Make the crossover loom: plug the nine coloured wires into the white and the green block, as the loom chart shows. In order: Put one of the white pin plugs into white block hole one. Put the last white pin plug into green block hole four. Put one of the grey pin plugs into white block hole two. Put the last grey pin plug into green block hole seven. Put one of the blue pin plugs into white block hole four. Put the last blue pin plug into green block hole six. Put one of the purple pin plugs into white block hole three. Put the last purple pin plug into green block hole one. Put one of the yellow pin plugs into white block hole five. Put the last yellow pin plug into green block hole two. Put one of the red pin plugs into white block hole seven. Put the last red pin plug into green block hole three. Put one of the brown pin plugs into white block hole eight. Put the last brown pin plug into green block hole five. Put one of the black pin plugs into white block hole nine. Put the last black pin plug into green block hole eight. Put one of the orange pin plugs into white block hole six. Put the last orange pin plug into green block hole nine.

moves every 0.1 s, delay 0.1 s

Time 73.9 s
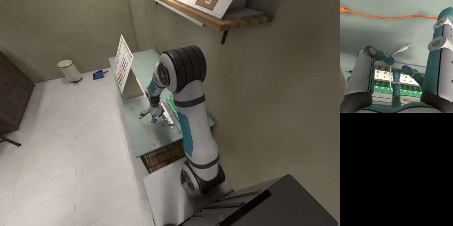C551 R477681381500600500533500594025t500479632i610464632m512517632r488517632l388463629e508543319 E475551

R501500498i504499496
hold
hold
R502499501500498501500
R502499502500496501500
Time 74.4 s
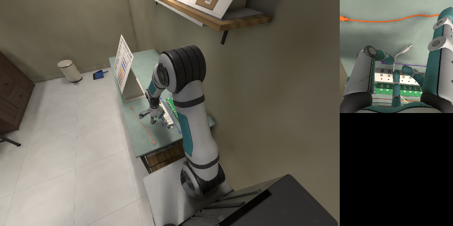C551 R477682380500600500536500593026t500479632i611464631m512517633r487517632l388464629e508543319 E475551

R501499501500497500500
hold
hold
hold
R493509502
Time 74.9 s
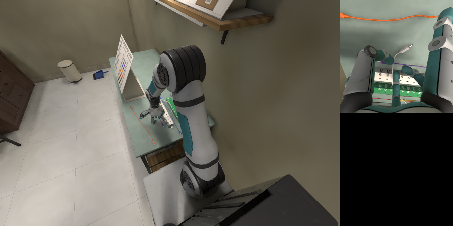C551 R477682381500600500533500594026t500479632i611464631m512517633r487517632l388464629e508543320 E475551

R485520505
R485525505500501500500
R490524503
R496518501
R500512500
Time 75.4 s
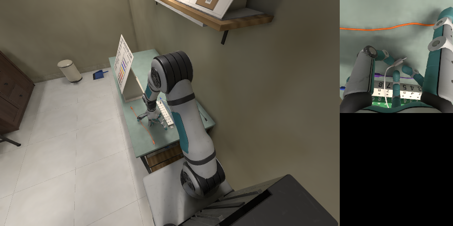C551 R470694383500600500534500594026t500479632i611464631m513517633r487517632l388464629e502551327 E475551

R501506500
hold
Rt500501500i502499498m499499500r501499500
Rt500504501m497497501r503497501
hold
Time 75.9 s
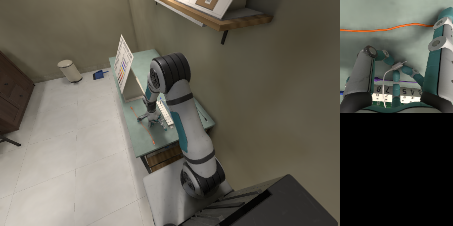C551 R470695383500600500534500594023t500481632i611464631m511516632r488516632l388464629e501552328 E475551

Rt500504501m497496501r503497501
Rt500504500m497496500r503496500
Rt500505500m497496500r503496500
Rt500505500m497496500r503496500
Rt500499500m500500501r503496500
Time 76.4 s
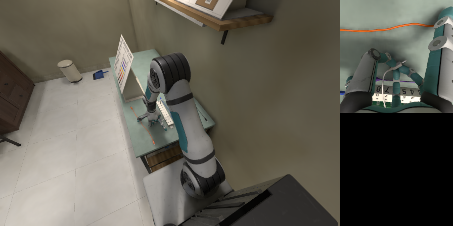C551 R470695383500600501534499594009t500487633i611464631m507510633r492511633l388464629e501552328 E475551

Rt500501499m500499499r500499499l500500501
Rt500502498i499500501m499498498r501499498l503501503
Ri497501503r500500499l506502505
Ri496501504l506502505
Ri496501504l506502505
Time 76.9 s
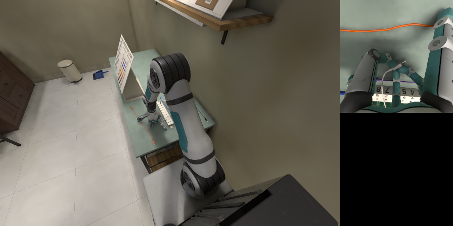C551 R470695383500600500534500594008t500487632i609465633m507510632r493510632l391465632e501552328 E475551

Rl506502505
Ri496501503
R502499499t500503499r501498499l506502505
R502491499t500505497i494502505m497496498r502496498
R502482499t500506496i494502505m497496497r503496497l506502505
R501478499500498500500i494502505m497495497r503496497l506502504
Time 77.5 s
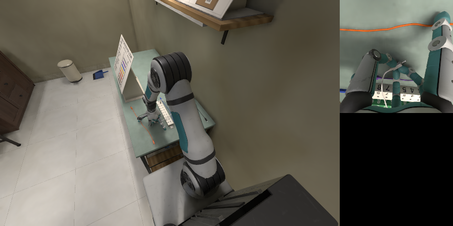C551 R470691383500600500534500594007t500488632i604466637m507509632r493510632l397467637e502550326 E475551

R501479498500494500500t500506496i496501503l506502504
R501487496500482500500
R501496493500469500500m496496496l505502503
R501499491500461500500
R501499490500458500500l504501502
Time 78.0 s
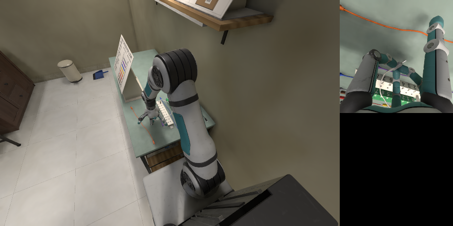C551 R470686380500600500491500600007t500489632i600467640m507509632r493510632l405469642e504546322 E475551

R501499490500457500500l504501502
R501499490500456500500
R500499491500456500500
R501499491500457500500l503501501
R501500490499457500500
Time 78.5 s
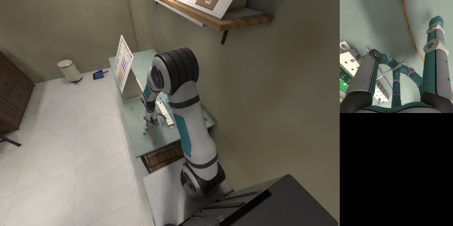C551 R470686375500600500420500560007t500489632i600467640m507509632r493510632l408470644e504545319 E475551

R501500490499457500500
R501499490500456500500
R501499490500456500500
R501499490500457501500
R501499491500463501500
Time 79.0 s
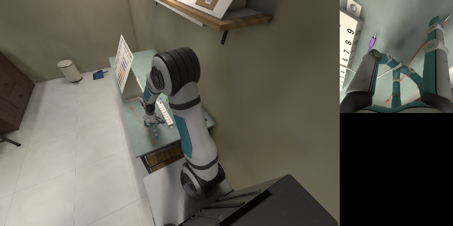C551 R470686370500600500402500480007t500489632i600467640m507509632r493510632l410471645e505543317 E475551

R502501494500492500500
R503502498500523500500
R504502500500534500500
R504503501500532500500
R502506500500521500500
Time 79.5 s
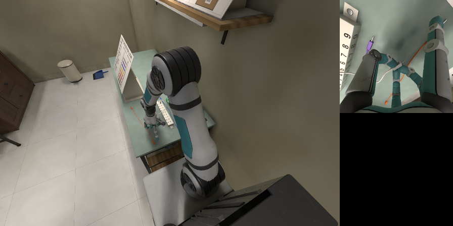C551 R471687368500600500400500508007t500489632i600467640m507509632r493510632l410471645e504543317 E475551

R501508500500510500500
R501510500
R501511500
R501512499
R501511499
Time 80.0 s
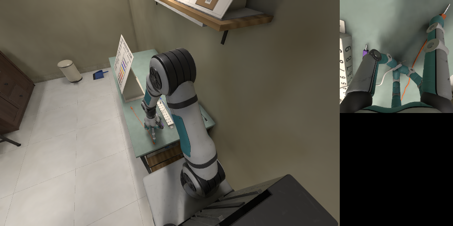C551 R471693369500600500401500517007t500489632i600467639m507509632r493510632l410470644e502546320 E475551

R502509499
hold
hold
Rt500505496i502500499m497496496
Rt500500498i504499497m500500498r500500498l493498496
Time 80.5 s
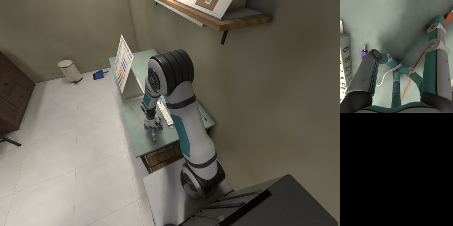C551 R471693369502600502401501517007t500489632i602467639m507509632r493510632l409470644e501546321 E475551

Rt500493500i508497493m504506500r496505500l484495491
Rt500491501i508498493m505508501r495507501l480494487
Rt500492502i506498495m505507502r495507502l484495488
Rt500496501i506498495r497504501l489497490
Ri505498495m501501500l492497492
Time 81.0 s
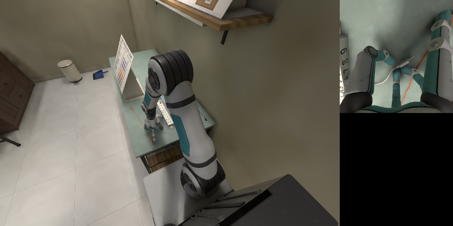C551 R471695368501600500401501517024t500479632i609464632m512516632r488516632l388464630e501547321 E475551

Ri505498495l496499496
R501496499l499500500
R501488500i503499497m501501501r500501501
R501481500l500499500
R501477499l501500501
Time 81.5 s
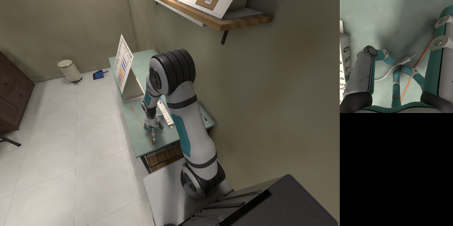C551 R471690368500600500401500516026t500479633i612463630m512517633r487517633l386463628e503545319 E475551

R501478500l501500501
R501483500
R501489500l501500501
hold
R501498499
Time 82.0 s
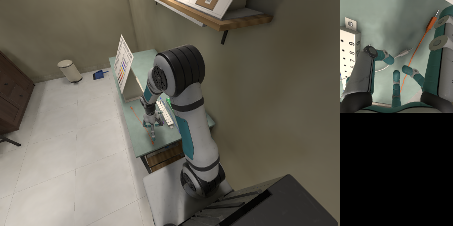C551 R471683369500600500401500516027t500479633i612464630m512517633r487518633l387463629e506541315 E475551

R502499499
hold
hold
hold
hold
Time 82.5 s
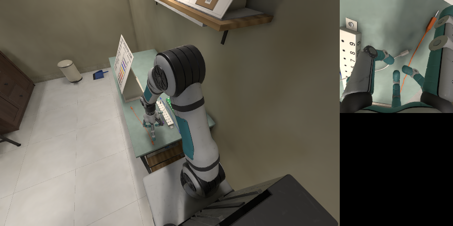C551 R471683368500600500401500516027t500479633i612464630m512517633r487518633l387463629e506541314 E475551

R500499498500511500500
R500499497500522500500
R500499496500531500500
R500499495500539500500
R499498495500542500500r500499500
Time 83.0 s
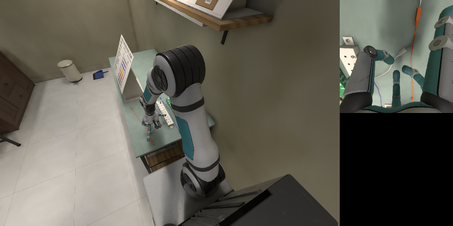C551 R470683367500600500419500559027t500479633i612464630m513517633r487518633l387463629e506541314 E475551

R499498495500543501500
R500499495500543501500
R500499495500543500500
R499499495500543500500
R499499494500543500500
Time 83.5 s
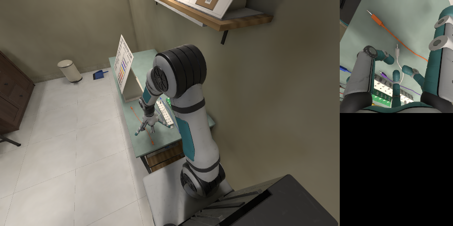C551 R469682364500600500489500599026t500479633i612464630m513517633r487517633l387463629e506540312 E475551

R500498494500543500500
R500498495500543500500
R500499495500542500500
R499499495500542500500
R499498495500543501500
